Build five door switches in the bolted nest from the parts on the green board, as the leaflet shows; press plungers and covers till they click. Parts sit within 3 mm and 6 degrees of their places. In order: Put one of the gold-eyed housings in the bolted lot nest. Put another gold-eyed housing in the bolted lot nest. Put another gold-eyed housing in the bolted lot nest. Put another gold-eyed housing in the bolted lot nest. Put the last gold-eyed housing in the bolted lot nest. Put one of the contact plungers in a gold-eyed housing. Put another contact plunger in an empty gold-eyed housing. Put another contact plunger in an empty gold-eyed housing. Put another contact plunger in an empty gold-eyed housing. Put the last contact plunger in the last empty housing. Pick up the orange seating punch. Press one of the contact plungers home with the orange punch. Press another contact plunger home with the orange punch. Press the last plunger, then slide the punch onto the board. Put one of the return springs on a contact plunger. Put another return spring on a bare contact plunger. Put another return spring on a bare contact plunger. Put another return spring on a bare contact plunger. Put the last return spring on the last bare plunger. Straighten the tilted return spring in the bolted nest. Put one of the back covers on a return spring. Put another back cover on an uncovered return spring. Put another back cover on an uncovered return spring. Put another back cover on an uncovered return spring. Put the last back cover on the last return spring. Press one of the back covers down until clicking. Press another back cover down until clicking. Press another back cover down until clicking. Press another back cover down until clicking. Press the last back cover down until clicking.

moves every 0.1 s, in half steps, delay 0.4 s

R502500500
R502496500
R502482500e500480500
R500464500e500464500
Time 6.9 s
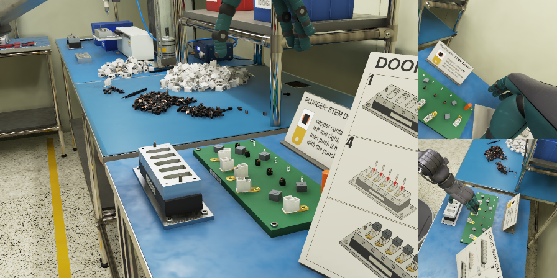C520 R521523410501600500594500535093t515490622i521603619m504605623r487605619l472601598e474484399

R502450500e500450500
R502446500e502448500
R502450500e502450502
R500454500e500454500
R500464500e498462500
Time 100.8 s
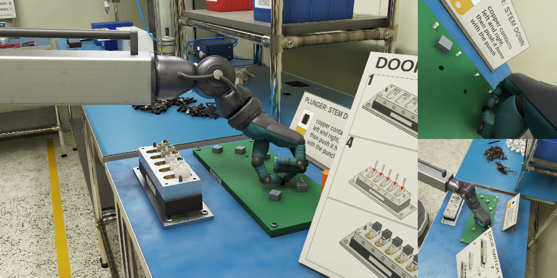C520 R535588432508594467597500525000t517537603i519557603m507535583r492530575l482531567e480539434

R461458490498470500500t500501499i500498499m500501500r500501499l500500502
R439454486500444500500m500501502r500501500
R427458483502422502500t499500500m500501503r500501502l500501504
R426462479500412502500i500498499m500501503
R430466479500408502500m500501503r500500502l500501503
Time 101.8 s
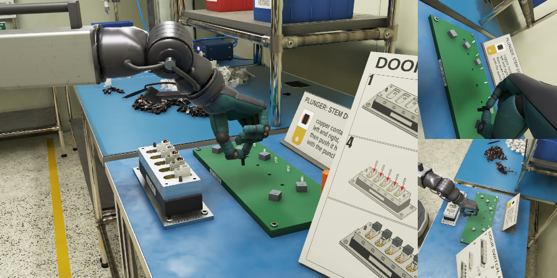C520 R516573428528593478558501581000t517537604i519557604m507534581r492530574l483532565e464525414

R443504485502446502500
R469506491502472504500
R490504495500490504500
hold
hold
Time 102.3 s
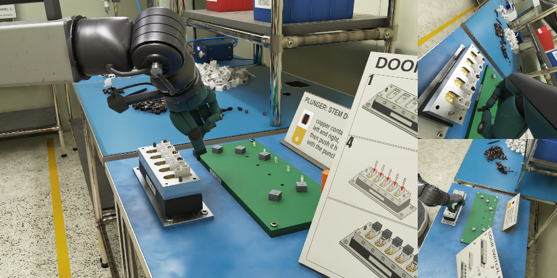C520 R498568423536593503485503599000t517537604i519557604m507535582r492530574l482531567e463521398

hold
hold
R500500502
R500502502
hold
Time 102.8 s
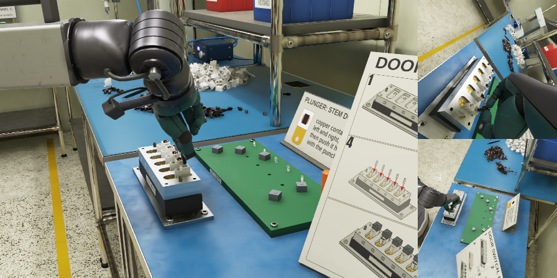C520 R494569422534594507473502596000t517537604i519557604m507535582r492530574l482531567e463522396

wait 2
R502504500504500500500
R504510500
R502516500497500506500
R502516502487500511500
R502514500485500509500
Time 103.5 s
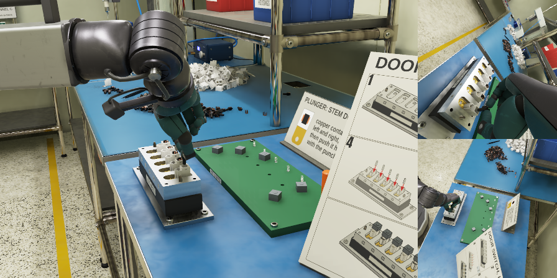C520 R494569423534594507473502596000t517537604i519557604m507535582r492530574l482531567e463522396

R502510500489500507500
hold
R502502502
R502502504
R502502504504500498500
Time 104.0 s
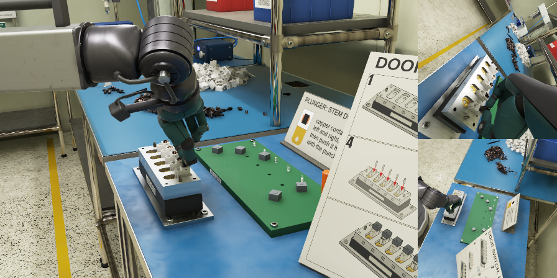C520 R494572423529596503473506596000t517537604i519557604m507535582r492530574l482531567e466523398

R502502500509500495500
R500502498511500493500
R500502498509500493500
R500502498507500495500
R500502498504500496500
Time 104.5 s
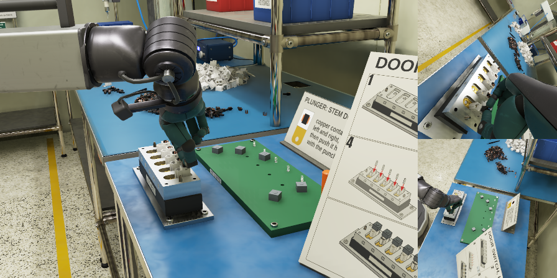C520 R494573423528596502473506596000t517537604i519557604m507535582r492530574l482531567e467524399

hold
hold
hold
Ri500499500
Ri500501500
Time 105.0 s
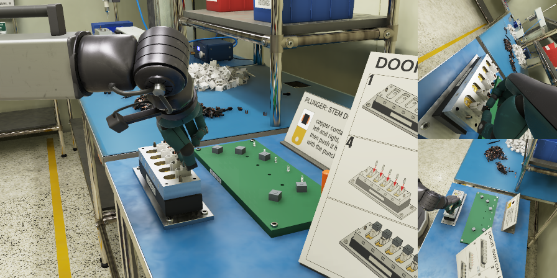C520 R494574423533594508473501596000t517537604i519557604m507535582r492530574l482531567e464526396

Rt500499500
hold
Rt500498501i500501500
Rt500498500
Rt500496500i499503501
Rt500498500i499504501m500500502r500500501l500500501
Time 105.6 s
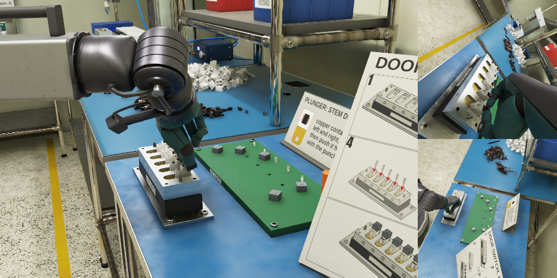C520 R494574423533594508473501596000t517537604i519558604m507535582r492530574l482531567e464526396

Rm500501503r500501502l500501502
Rr499501502
R502496500m499501502r499501502l500501502
R502492500m499501502
R502488500r500500501l500500502
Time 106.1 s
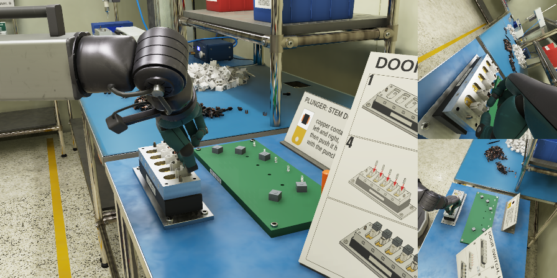C520 R494574423533594508473501596000t517533604i518561605m507535583r492530575l482531567e464526396

R500482500
R520482498500512498500t500497500i499503500
R555490493503532494500t500494500i499506500
R584496488501554490500
R598496485499572486500
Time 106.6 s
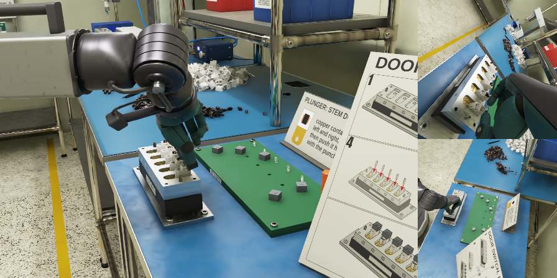C520 R494572423533594508473501596002t517533604i518563605m506536586r491531578l482532569e464525396

R602496486498582484500
R600496487496586484500
R597496489494588483500
R599496489490588483500
R603496490487584485500
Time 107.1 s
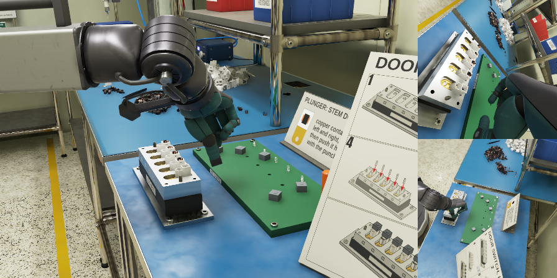C520 R509569420539592496507501600010t517527604i517568605m506537587r491531578l482532570e467523397

R605498490487578485500
R595500491489564487500
R573506493491546491500
R545508496492528495500
hold
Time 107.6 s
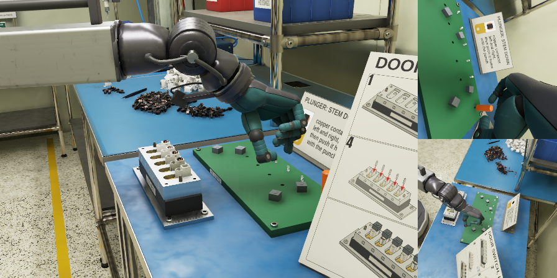C520 R534569415532586461575502566011t517527604i517568605m506537587r491531578l482532570e475524413

R504502500498504498500
R500500498
hold
R500508498
R500520498
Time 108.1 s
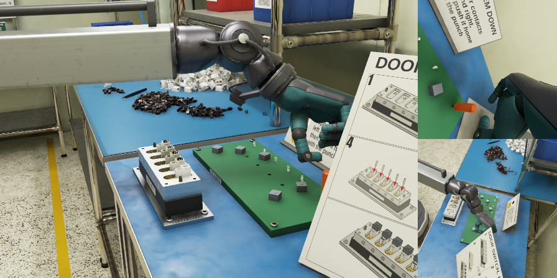C520 R550569413520582447594500535011t517527604i517568605m506537587r491531578l482532570e490527425

R500530498
R502534500
R502532500
R500526500
R500518500
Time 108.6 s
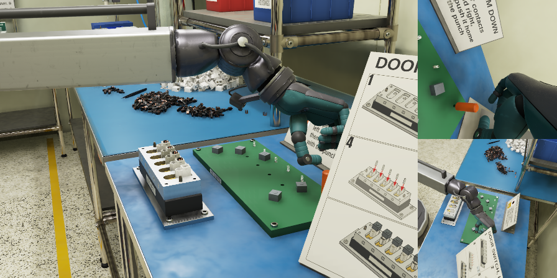C520 R550571413520582446594500535011t517527604i517568605m506537587r491531578l482532570e490529425

R500512500
R500508500
hold
hold
Rt500502500i500498500
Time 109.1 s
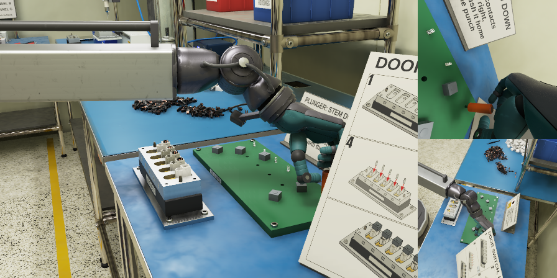C520 R550579413520582446594500535011t517527604i517568605m506537587r491531578l482532570e490535425

Rt500505500i500495500
hold
Ri501495499
Rt500502500i501495499
Ri501495499
Rt500502500i500495499
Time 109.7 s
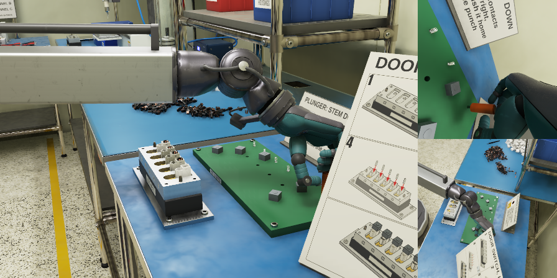C520 R550580413520582446594500535008t517529604i518567605m506536587r491531578l482532570e490536425

Rt501503498i501496498m500499499r500500498l501500500
Rt501508495i501492495m501498496r500499496l501499497
Rt502513492i503488492l502499496
R502498500t501511494m500498496r500499496
R500492500t501514493i501487492m500498496r500499496l502500496
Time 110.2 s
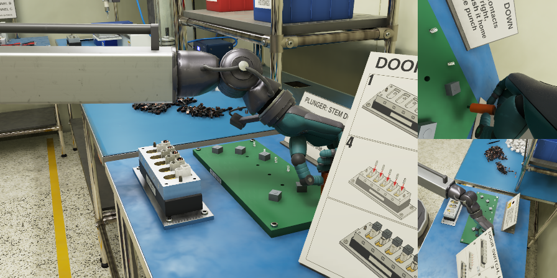C520 R550580413520582446594500535001t517532605i519560605m506536587r491531578l482532570e490536425

R500486500m500498496r500499496l501500496
R500480500i497489494m500499496r500499496l501499496
R498478500t504513491m500499496r500499496l501499496
R484472502t504513491m500499496r500499496l501500496
R465464505m500499496r500499496
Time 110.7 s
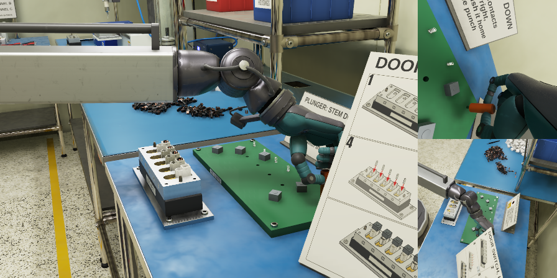C520 R550579413520582446594500535000t517534604i524558603m506534581r491530574l483531565e490535425

R441462506i503487492m500499496r500499496
R421464508m500500497r500500496l500501498
R411466510
R409468511498500502500t501513492m500501498r500500497
R409468511
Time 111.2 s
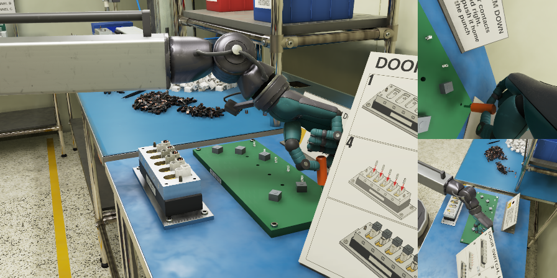C520 R546572413520582446594499535000t518535604i519559604m507532575r492529568l484530559e487530426

R407470511
R407474511500502504500
R407478511
R409486511
R413494510500500502500
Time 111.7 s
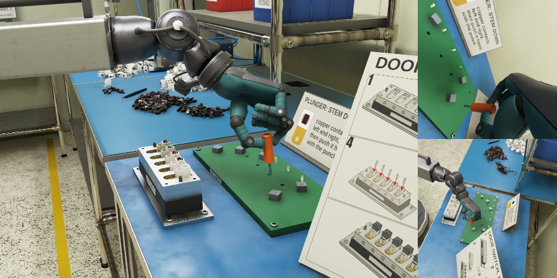C520 R524563416521581446594499535000t518535604i519559604m507532571r492528565l483531556e464522427

R431498507
R451500505
R474502503
hold
hold
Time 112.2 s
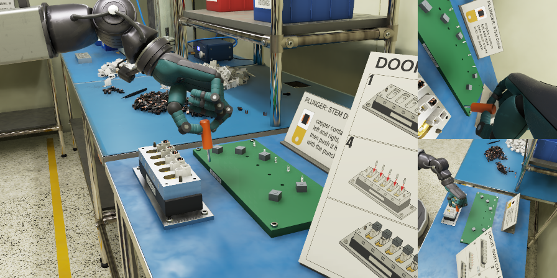C520 R500559419520582446594500535000t518535604i519559604m507532571r492528565l483531556e441518429

hold
hold
R502504500505500507500
R502508500511500513500
R504512500
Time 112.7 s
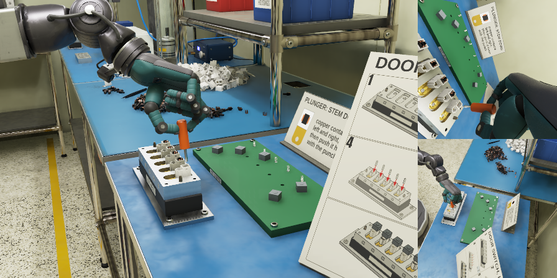C520 R493559420519582446594501535000t518535604i519559604m507532571r492528565l483531556e434518430

R502516500
R500518500
R500516500
R502514500
R502512500
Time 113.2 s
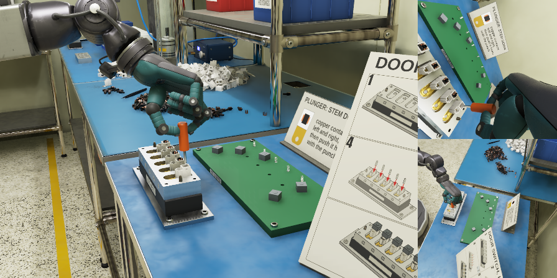C520 R493560420515585450594505535000t518535604i519559604m507532571r492528565l483531556e437517428

hold
hold
hold
hold
R502510498
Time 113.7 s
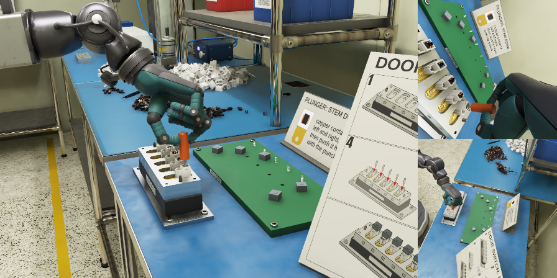C520 R493564420514585450594505535000t518535604i519559604m507532571r492528565l483531556e437520428

R502518498
R502516498
R502514498
R502514498
hold
hold
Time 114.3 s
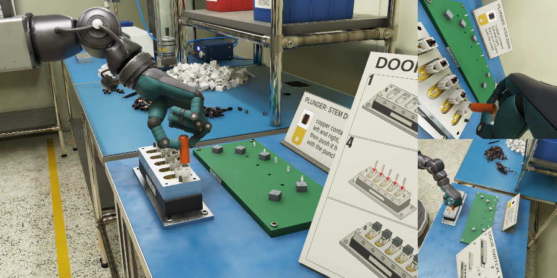C520 R493566420515585450594504535000t517535604i519559604m507532571r492528565l483531556e437522428

R502500498
R502486498
R502476498
R500472498
R500476500
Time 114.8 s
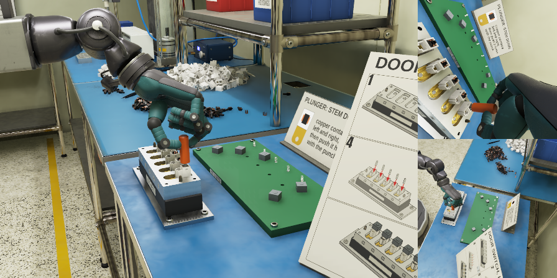C520 R493566420515585450594504535000t517535603i519560603m507532571r492528565l483531556e437522428

R500480502
R497484512
R494490522
R489496531
R489502531
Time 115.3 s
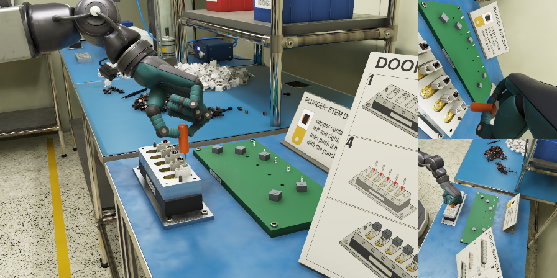C520 R493560420515585450594505535000t518535604i519560604m507532571r492528565l483531556e437518428

R492504523
R497506514
R499506506
hold
hold
